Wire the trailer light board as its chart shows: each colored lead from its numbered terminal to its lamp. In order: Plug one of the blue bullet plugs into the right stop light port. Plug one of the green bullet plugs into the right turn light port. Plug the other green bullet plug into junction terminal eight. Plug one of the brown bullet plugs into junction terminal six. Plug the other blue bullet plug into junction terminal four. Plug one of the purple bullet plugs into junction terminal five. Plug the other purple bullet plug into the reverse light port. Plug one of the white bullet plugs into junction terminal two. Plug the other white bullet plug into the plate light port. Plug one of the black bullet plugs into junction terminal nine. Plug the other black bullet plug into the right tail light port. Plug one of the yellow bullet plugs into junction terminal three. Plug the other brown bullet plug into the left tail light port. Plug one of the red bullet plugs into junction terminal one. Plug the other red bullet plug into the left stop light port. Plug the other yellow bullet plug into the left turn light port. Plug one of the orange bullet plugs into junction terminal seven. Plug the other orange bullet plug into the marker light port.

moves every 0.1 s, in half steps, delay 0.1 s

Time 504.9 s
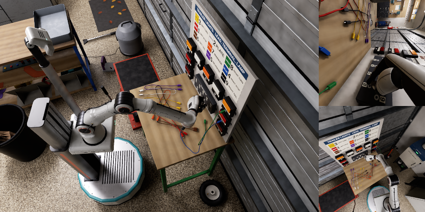C558 R559853473575558530463500593000t512567671i527564675m509562599r486558588l470557579e436758424

R449494482
R441484480t505492503i501509503m500500499
R447476481
R460472486t504491503i501508503
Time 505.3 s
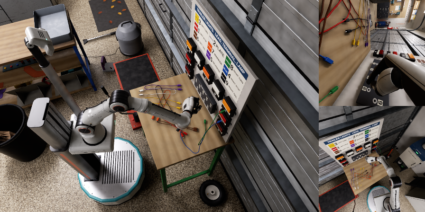C558 R549851470576558530463500593000t512566670i528564675m509562597r486558587l469557578e431752423

R473472491i501509503
R487480495t504493502
hold
Rt503509497i501490497
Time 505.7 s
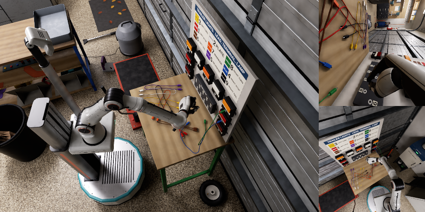C558 R544847468576558530463500593000t516558673i529573678m509562597r486558587l469557578e425746422

Rt502494502i498502501m500500509r500499507l501498506
Rm500500508r500500503l500499503
Rt501488503i496514503m500500507r500500503
Rt501469505i498532504r500500503l500500502
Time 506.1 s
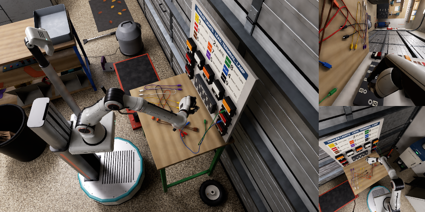C558 R544847468575558530463500593000t518554674i528575679m509562604r486558591l470556582e425746422

Rt501453504i496551502r500500503
Rt503445500i497564496r500500503
Rt502455496r500500501
Ri499525494
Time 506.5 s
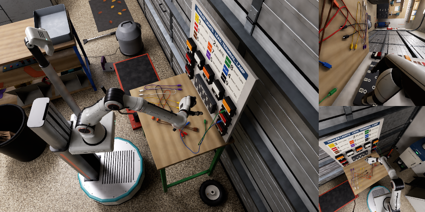C558 R544847468575558530463500593074t519501678i524631681m509562605r486558594l469555584e425746422

Ri499511496
hold
Rt501500500i499507498
hold
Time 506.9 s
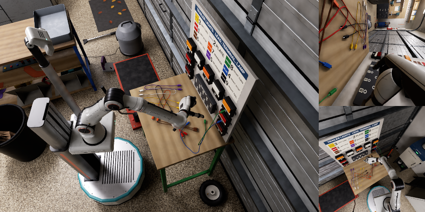C558 R544847468575558530463500593098t520483675i523643678m509562605r486557594l469555584e425746422

Ri499505498
hold
hold
hold
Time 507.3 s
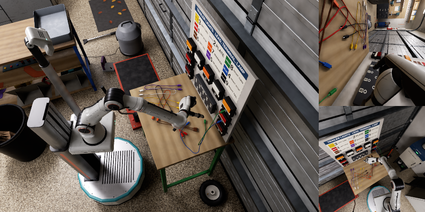C558 R544847468575558530463500593097t521484675i522644678m509562605r486557594l469555584e425746422

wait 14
R496500497t500503501i499501500
R492506488504504503500t500511501i499496500
R490514478506510508500t501517501i500490500
R490514478511516513500i500488500
R491512482512520516500t500512500i500489500
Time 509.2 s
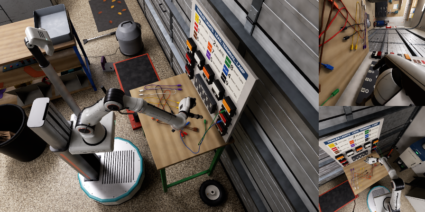C558 R543849466575560529467496594084t521495677i521638678m509562605r486557594l469555584e425746421

R492510484514524520500t500512500i500488500
R492510484515526522500t499515500i500488500
R492510484517526521500t500513500i500489500
R493510486517526521500t500510498i500488495
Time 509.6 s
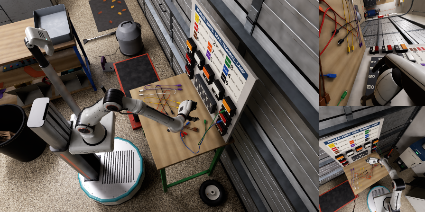C558 R542852462570568523485482597060t522511676i521622678m509562605r486557594l469555584e424746420

R495512485515528522500t500509493i500488489
R496512487515526522500t500509486i501488483
R498512487517526521500t501508485i502489483
R500514487516526519500t500503492i502490490
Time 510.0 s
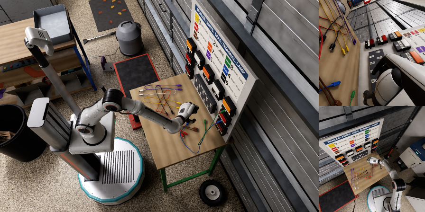C558 R540855459562576519509470595037t521525670i522606667m509562605r486557594l469555584e424745419

R501516488515528522500t502506491i502490496
R504516489515528522500t502511494i501497499
R507516492516526519500t501506497i500499499
R508516494516526519500t499502500i500496498m500500498r500500498l501500499
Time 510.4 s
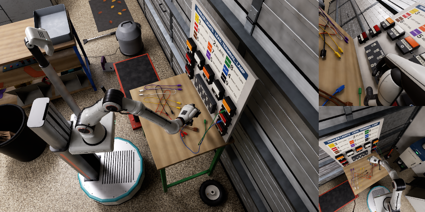C558 R541859456552584517534462586023t524534656i524594657m509562605r486557594l469555584e424745420

R509516496517526521500t500495499i500498500m499500500r500499500l501500500
R511514495515526522500t501502498
R513514496514528520500t501504498i500499500m500500501r500500501
R514514498516528519500t501511497i501493497m500500497r500501497l500501498
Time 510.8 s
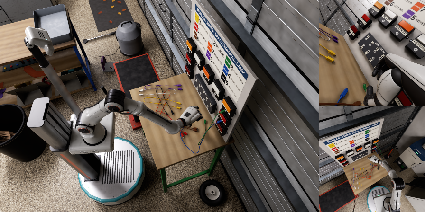C558 R543864455541589519556459572022t524534655i524593656m508562605r486557594l470555584e426747420

R515516499517526521500t500504500i500499500m500500501r500501500l500500501
R515514499515526522500t500504499i500496499m500500499r500500499l500500499
R513514500514526520500t500498501i499503502m500500502r500500502l500500501
R514512502514528520500
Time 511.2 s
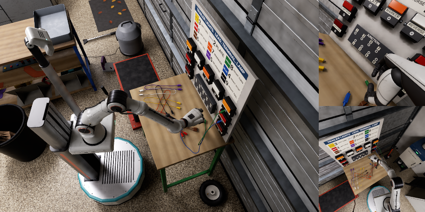C558 R546868455530593523575463554012t524542654i525590655m509561604r486557593l470555584e429750421

R516512501515528522500t500498501
R518512500516526519500
R516514501516526519500
R517512503514528520500
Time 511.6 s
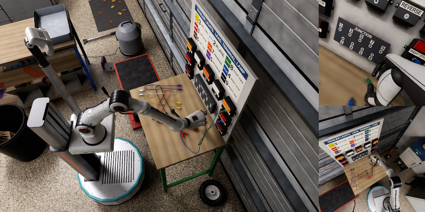C558 R549871456519594529590471533015t524541654i524592657m509561605r486557594l470556584e431752423

R517512503514528520500
R516512501514526520500
R516512501514524520500
R514510502512524516500
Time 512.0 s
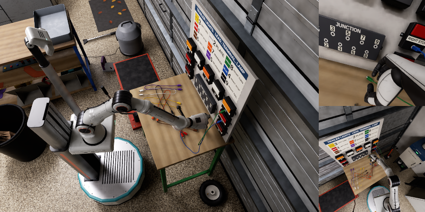C558 R552875457511592537598484511015t524541654i524592657m509561605r486557594l470556584e434756424

R512510503511520514500
R512508503510516511500
R514512502507514510500
R517514503505510506500
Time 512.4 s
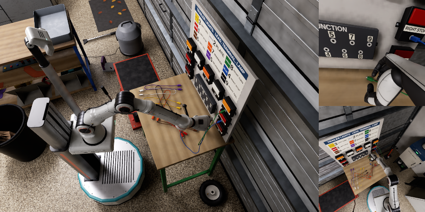C558 R555878458506589544600496495015t524541654i524592657m509561605r486557594l470556584e437759425

R520518506503506505500
R521520507
R513512505
hold
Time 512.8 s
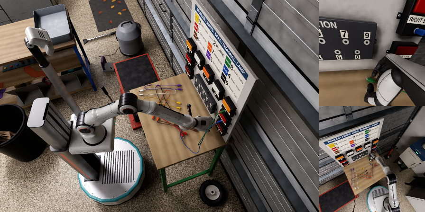C558 R560882459504588547600501490015t524541654i524592657m509561605r486557594l470556584e441764426

hold
hold
R507506501
R515516499502500499500
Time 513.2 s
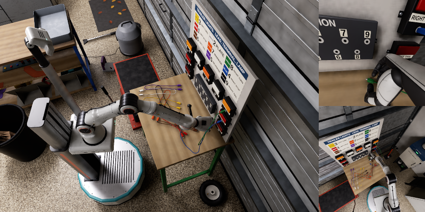C558 R561882460504588546599500490015t524541654i524592657m509561605r486557594l470556584e441765426

R513520500
R508518498
R504512500
R501512497
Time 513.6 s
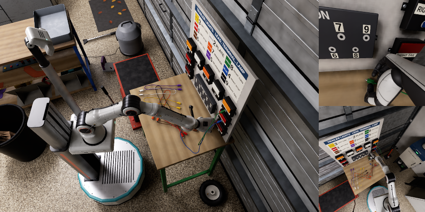C558 R563886460504588547600500490015t524541654i524592657m509561605r486557594l470556584e444770426

R500508500
R500506500i500501500
hold
hold
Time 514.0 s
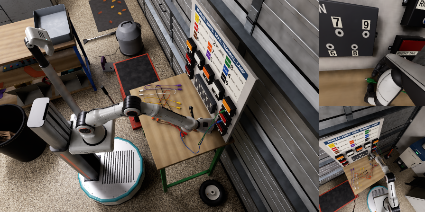C558 R564889460505588547599499490015t524541654i524591656m509561605r486557594l470556584e445771426

hold
R497502499t500503500i500498500
Rt500505500i500495500
Rt500505500
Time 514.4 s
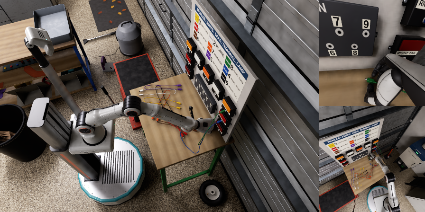C558 R564889460506588547599499489014t524541654i525591656m509561605r486557594l470556584e445771426

R496502500i501495500
R496502500t500502500i501495500
Rt500502500i501495500
Rt499503500i500495500
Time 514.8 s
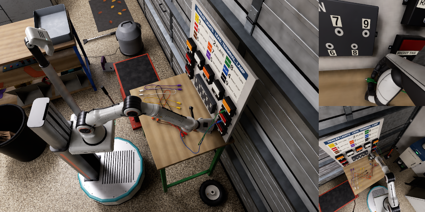C558 R564889460505588547599500490006t525546654i526586657m509561605r486557594l470556584e445771426

Rt499503500i500495500
Rt499504500i500495500
Rt499504500i500495500
Rt500503499i501496498r500500499
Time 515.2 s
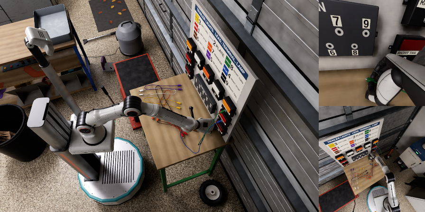C558 R564889460505588547599500490001t525548654i526580657m509561605r486557594l470556584e445771426

Rt501511495i502489494m500501497r500500496l501500497
Rt502519490i504482488m500500495
Rt502520490i504481488r500500496l501501496
Rt502521490i504480488m500500495r500500496l501501496
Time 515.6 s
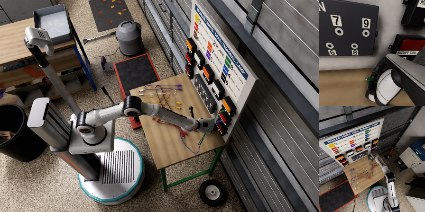C558 R564889460505588547599500490000t525550654i526579656m509562602r486557591l470556582e445771426

Rm500500496r500500496
Rm500500496r500501496l500501497
Rm500500496r500501496l500501497
hold
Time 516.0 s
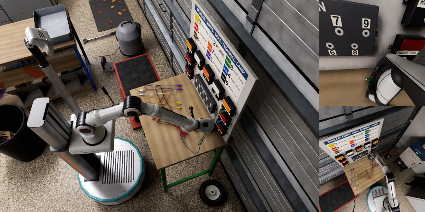C558 R564889460505588547599500490000t525550654i527579656m509562597r486557586l470557578e445771426

R497498499m500500496r499501496l500501497
R495482498m500501496r499501496l500501497
R489464496499502498500t502519491i503481489l500501497
R485450496499512498500t502515493i502484491m500501497r500502498l500501498
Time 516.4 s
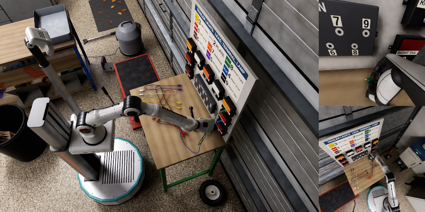C558 R563888460505588547599500490000t525550654i527579657m509562592r486559582l469559574e444771426

R479454497500522500500t503518491i503482489m500502498
R473460495498530501500t503520490i504480488m500501499
R470470492496534502500t503521489i504480487r499502499
R463476493495536503500
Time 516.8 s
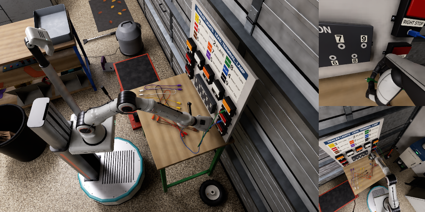C558 R560879458512588545597499475000t524550654i526579657m509564589r486560580l469560572e438760428

R457484494493538503500
R456482501493538503500
R458476509492536502500
R467470518494536501500
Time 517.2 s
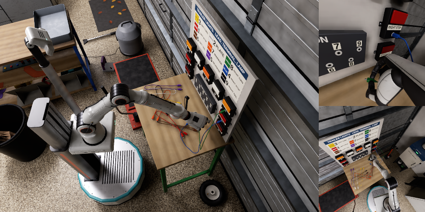C558 R554873457523590537586499448000t524551654i528579657m509564589r485561579l469560572e429751434

R474466524496538500500
R480464527496538500500
R487464528496538500500
R492464529497536499500
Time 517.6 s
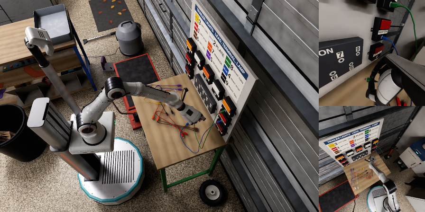C558 R549866461533591527568497427000t524551654i528579657m509564589r485561579l469560572e423747441

R493466528502536499500
R499470525504534500500
R507478523504530500500
R518484523504524498500t504521490
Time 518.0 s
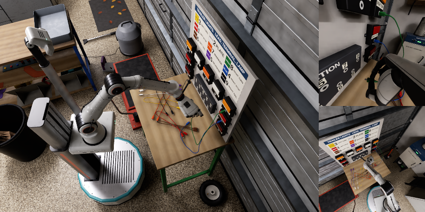C558 R548859467540590518546497411000t524551654i528579657m509564589r485561579l469560572e422748448

R526488521504518498500
R530496517504510498500
R529500510503504496500
R517500503
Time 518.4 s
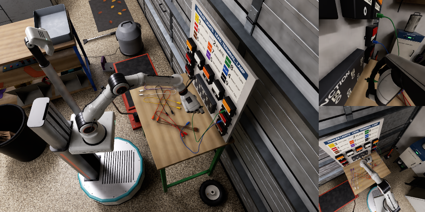C558 R553857471543589514533499406000t524551654i528579657m509564589r485561579l469560572e427754453

hold
Rt504516492i502483490m500500499
R499498498t504512495i501487493m500501498r500501498l500501499
Rt503509496i501490494l500500499
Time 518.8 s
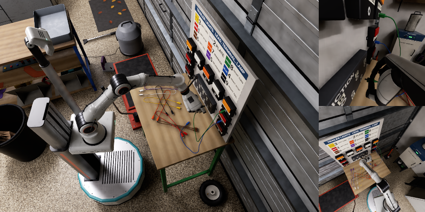C558 R556857472544589515533500405000t524551654i527579657m509564589r485561579l469560572e428756453

Ri502491495m500501500r500500499
Rm500500501l501499501
hold
hold
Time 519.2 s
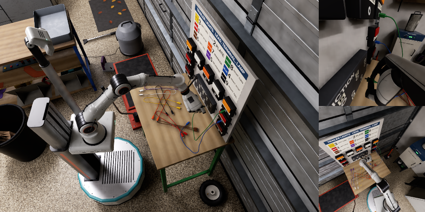C558 R556857472544589515533500405000t526550654i526579657m509565588r486561578l468560571e428756453

hold
hold
hold
hold
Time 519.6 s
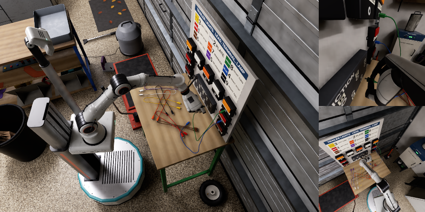C558 R556857472544589515533500405000t526550654i526579657m509565588r486561578l469560572e428756453

hold
R504498498
R511496499
R513498498
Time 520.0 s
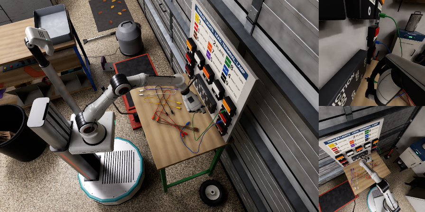C558 R557857472544589515533500405000t526550654i526579657m509565588r486561578l469560572e429756453

R513496498502500499500
R509498500
R507496501
R505498502
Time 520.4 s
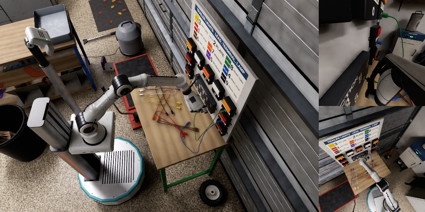C558 R560857472544588515532500405000t526550654i526579657m509565588r486561578l469560572e430758453

R504496500
R504496500
R504498500t502512495i502489494m500499501r500500501
R503498501t502514494i502487493
